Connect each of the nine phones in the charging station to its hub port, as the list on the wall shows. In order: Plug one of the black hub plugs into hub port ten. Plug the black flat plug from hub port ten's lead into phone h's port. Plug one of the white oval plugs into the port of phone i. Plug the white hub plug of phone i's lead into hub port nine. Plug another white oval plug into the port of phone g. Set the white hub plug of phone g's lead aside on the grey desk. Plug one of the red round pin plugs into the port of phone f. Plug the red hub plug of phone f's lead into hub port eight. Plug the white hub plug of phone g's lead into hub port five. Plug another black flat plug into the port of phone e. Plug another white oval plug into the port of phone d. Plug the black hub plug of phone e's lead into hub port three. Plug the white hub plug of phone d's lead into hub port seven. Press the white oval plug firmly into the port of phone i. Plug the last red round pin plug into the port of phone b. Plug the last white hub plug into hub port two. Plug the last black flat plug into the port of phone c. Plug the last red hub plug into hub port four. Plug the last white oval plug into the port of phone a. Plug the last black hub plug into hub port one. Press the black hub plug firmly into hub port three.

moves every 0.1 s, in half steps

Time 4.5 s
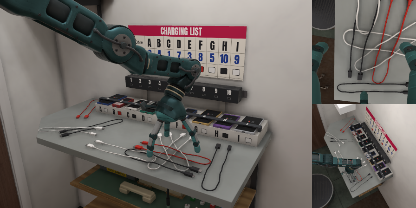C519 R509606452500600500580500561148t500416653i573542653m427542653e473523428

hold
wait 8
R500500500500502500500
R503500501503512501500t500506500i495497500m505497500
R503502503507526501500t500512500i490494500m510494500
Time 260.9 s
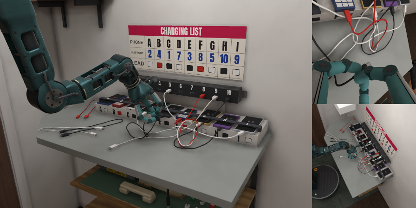C519 R498599496556582487517473405013t500485638i491495626m483510638e422558440

R473462593499454498500
R473460593498454496500
R472462591500452496500
R473464593500450496500
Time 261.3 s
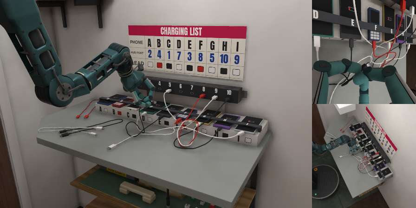C519 R492590517560580507548471417014t500486638i489494625m483510638e426556447

R475468592500448496500
R478472593501446497500
R480478594501444497500
R485484594501444497500
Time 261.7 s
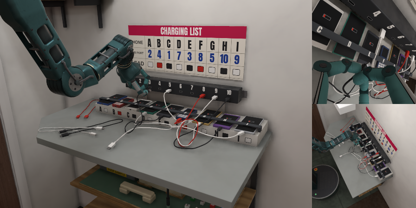C519 R488585538555578531576469443014t500486638i489494625m483510638e431552457

R487492595503444497500
R489500594505446496500
R496506585505452496500
R501508572505460496500
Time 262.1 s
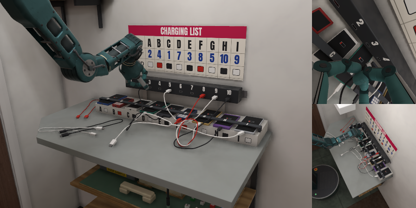C519 R486585558541575551591467475014t500486638i489494625m483510638e439545469

R506510552505470496500
R506510532505480498500
R505514517t500512491i502501502m518490486
R503518507t500508495i506503506m514493491
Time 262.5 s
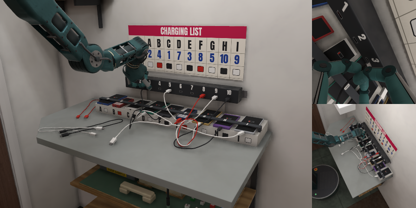C519 R487588565536573558593466485013t500486638i490494626m483510638e444539475

R501522502t500506495i507504507m512494492
R499522498m512494492
R499514498m512494492
R499506498t500507495i502501501m511494492
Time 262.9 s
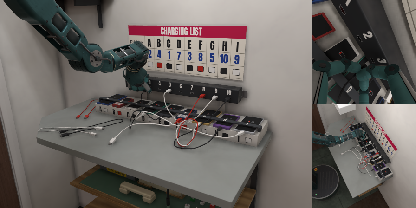C519 R487592565536573558593466485010t500485638i495497631m484509638e444539475

hold
hold
hold
hold
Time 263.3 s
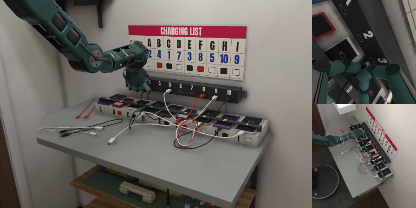C519 R486592565536573558593466485009t500485638i496497630m484509638e444539475

hold
hold
hold
hold
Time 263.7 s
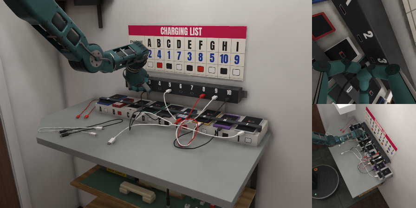C519 R486592565536573558593466485009t500485638i496497630m484509638e444539475

hold
hold
hold
R502498504494498501500
R502496505490498502500
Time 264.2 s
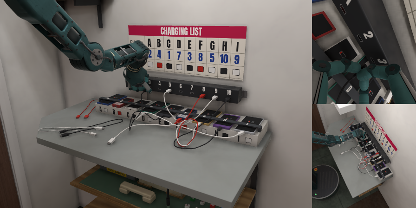C519 R487591565535575556593466486009t500485638i496497630m484509638e444538476

R501494508488498503500t500508495m512494492
R502496505488498503500m511494492
R502496505
R502498505
